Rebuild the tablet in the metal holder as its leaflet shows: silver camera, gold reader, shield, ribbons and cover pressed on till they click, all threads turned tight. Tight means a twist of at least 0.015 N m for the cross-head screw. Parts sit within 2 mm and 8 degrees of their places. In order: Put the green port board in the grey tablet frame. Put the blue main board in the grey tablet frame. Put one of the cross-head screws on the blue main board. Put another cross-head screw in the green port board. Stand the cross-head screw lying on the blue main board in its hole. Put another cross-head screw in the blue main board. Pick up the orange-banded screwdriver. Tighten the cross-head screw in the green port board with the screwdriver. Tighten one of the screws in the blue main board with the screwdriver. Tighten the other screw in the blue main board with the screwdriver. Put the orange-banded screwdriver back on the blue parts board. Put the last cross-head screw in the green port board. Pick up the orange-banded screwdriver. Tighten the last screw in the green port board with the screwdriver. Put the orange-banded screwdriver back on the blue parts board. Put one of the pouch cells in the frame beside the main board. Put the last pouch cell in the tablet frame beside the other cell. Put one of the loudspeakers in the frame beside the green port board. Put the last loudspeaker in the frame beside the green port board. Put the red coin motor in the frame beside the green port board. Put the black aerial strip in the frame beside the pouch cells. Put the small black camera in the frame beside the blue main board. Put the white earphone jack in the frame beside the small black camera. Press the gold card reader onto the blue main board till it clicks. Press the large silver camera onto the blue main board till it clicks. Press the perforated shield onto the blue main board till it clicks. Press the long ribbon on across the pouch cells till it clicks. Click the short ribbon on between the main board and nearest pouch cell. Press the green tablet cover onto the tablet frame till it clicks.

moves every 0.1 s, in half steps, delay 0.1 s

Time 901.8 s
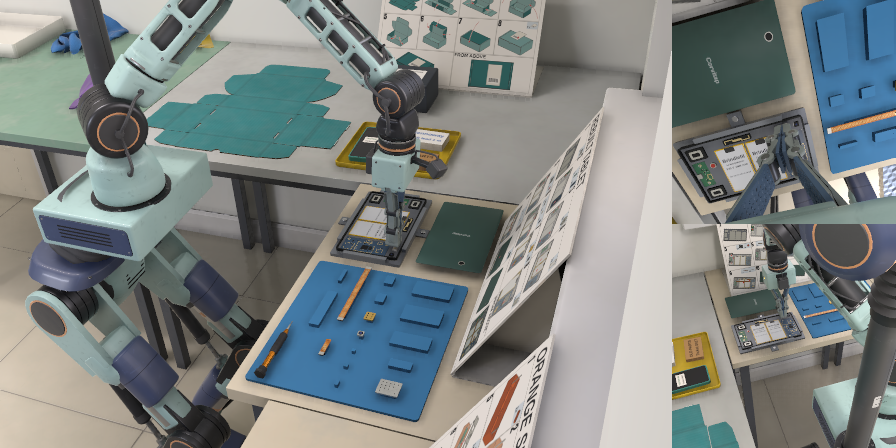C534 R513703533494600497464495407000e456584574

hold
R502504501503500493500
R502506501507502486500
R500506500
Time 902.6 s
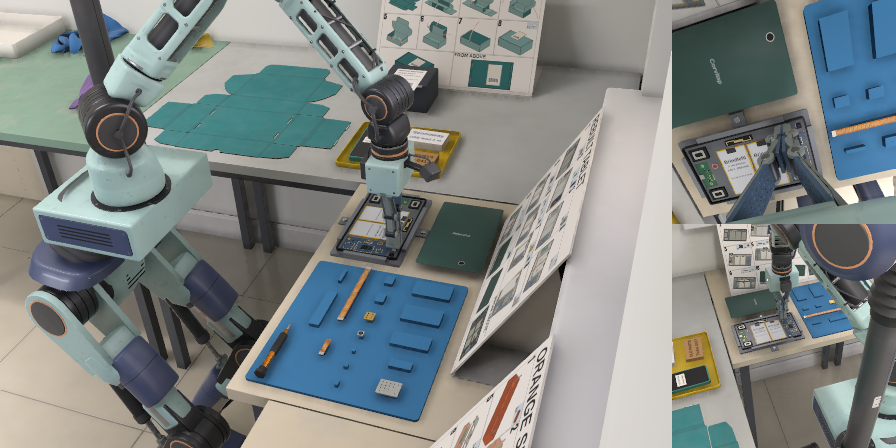C534 R513705534501600500463501407000e454582572

R493502497e499502506
hold
hold
hold
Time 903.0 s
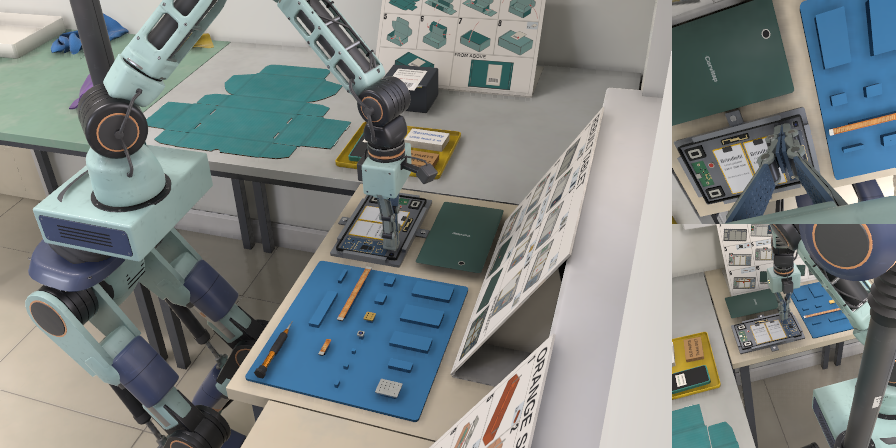C534 R512705533501600500463501407000e454582573

R497490496500506500520
R496478489500514500500
R493474472500530500500
R490480457499544502500
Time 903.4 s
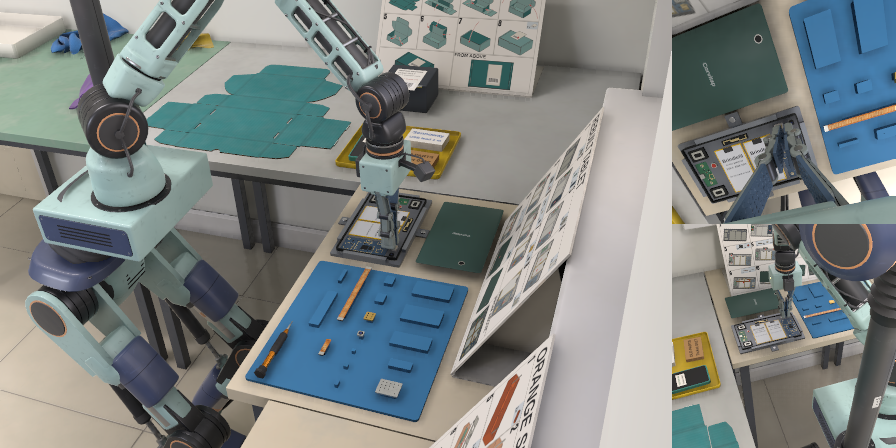C534 R511701530501600500452501412016e452580572

R489486446500552500500
R488490443500554500500
R486494442500554500500
R486496442500554500500e518514491
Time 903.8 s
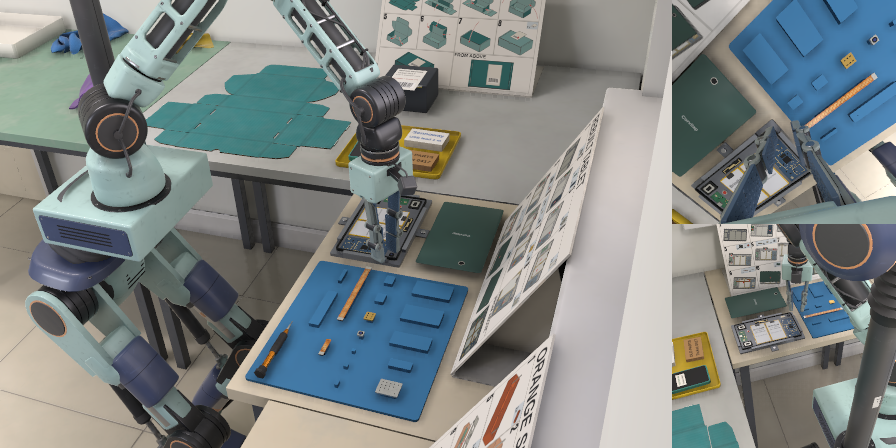C534 R508699518501600500421501438026e454581569

R486498442500556500500
R486498442500554500500
R486500442500554500500
R487502440500554500500
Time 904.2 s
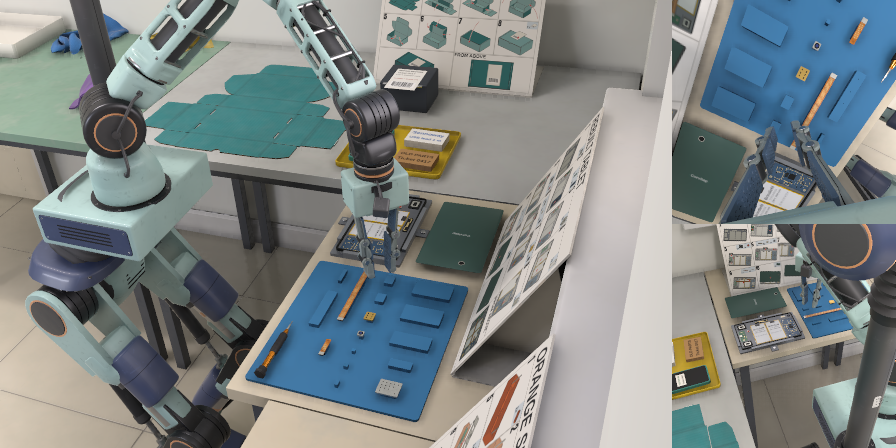C534 R505698505501600500403501476026e459585566

R486504442499554502500
R486504442500554500500e524526483
R487508445500552500500
R487510449498548499500
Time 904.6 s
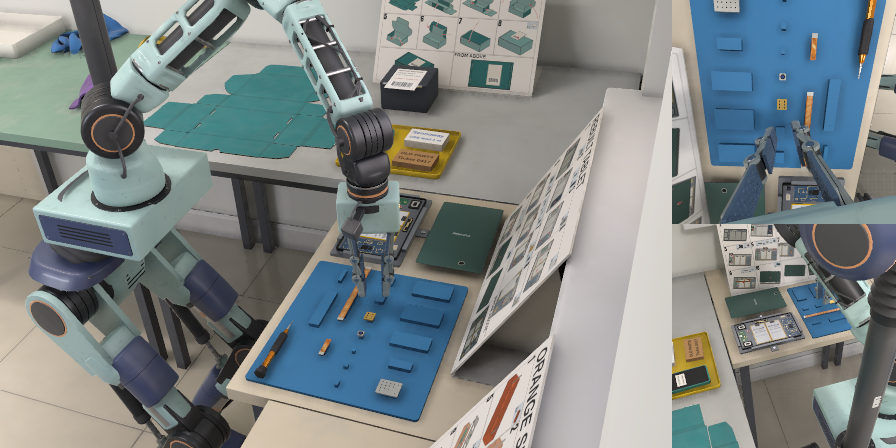C534 R502700492501600500402501518026e464590561

R490512462498536499500
R493514474500524500500
R499510488500512500500
hold
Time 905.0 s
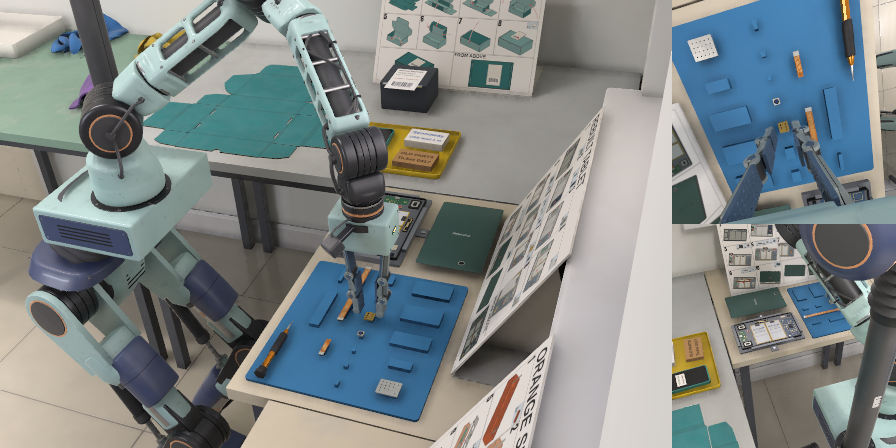C534 R500702486501600500407501537026e467593558

R500500500
hold
hold
R500504500
R500508500499500502500
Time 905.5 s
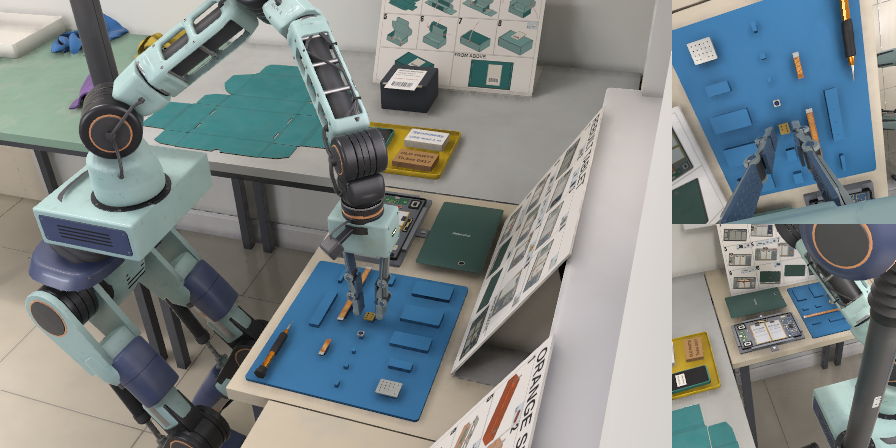C534 R500702486501600500407501537026e467594558

R500512500
R500510500
R500506500
R500504500
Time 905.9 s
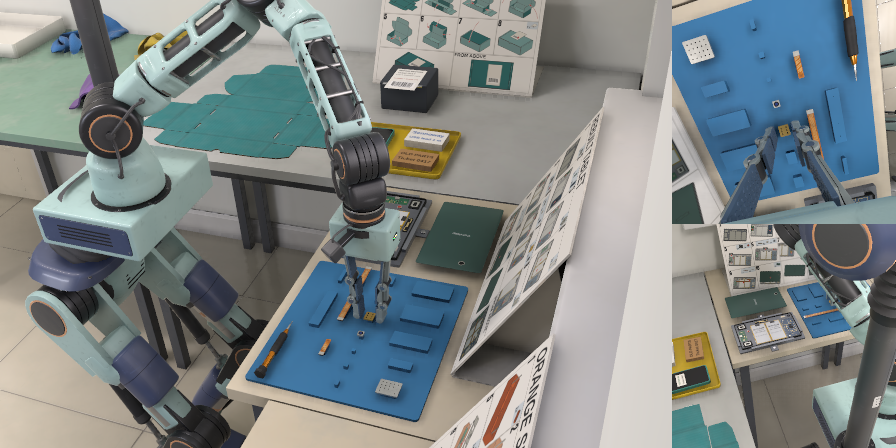C534 R500704486500600500407500537026e467595558

hold
hold
R500500500500500500487
hold
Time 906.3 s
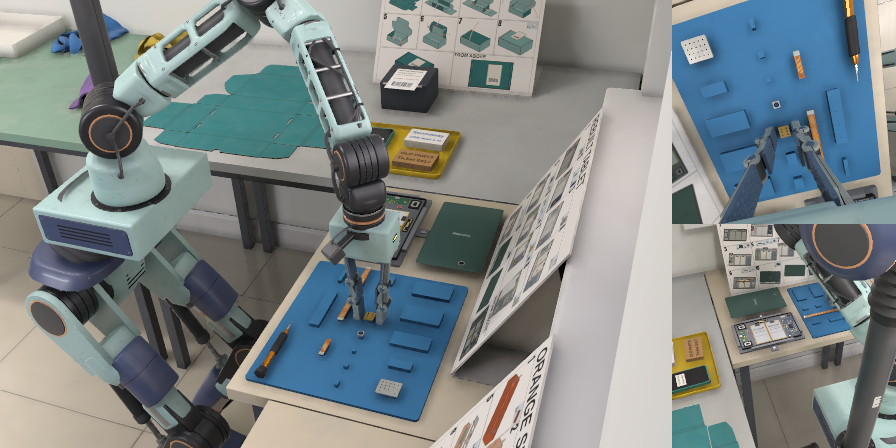C534 R500705486500600500407500537026e468595557

hold
hold
R499498502
R500488504
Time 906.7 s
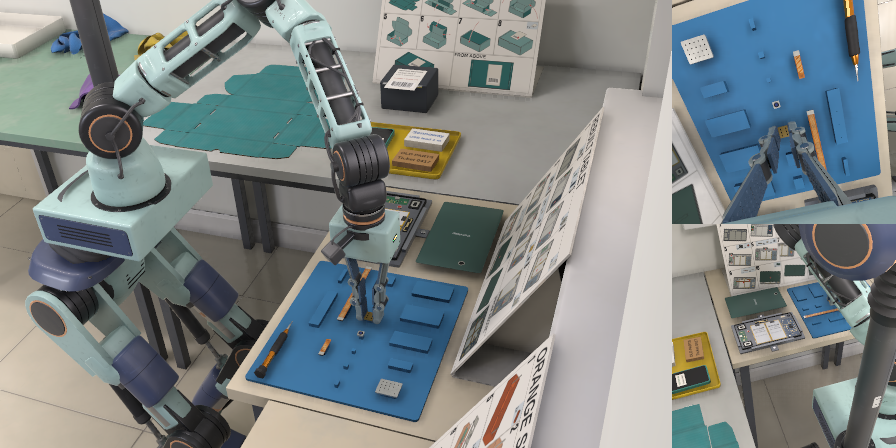C534 R500705486500600500407500537016e467595558

R499478511502500501500
R495478533501500503500
R491482556501500503500
R488486581502500505500e476482559
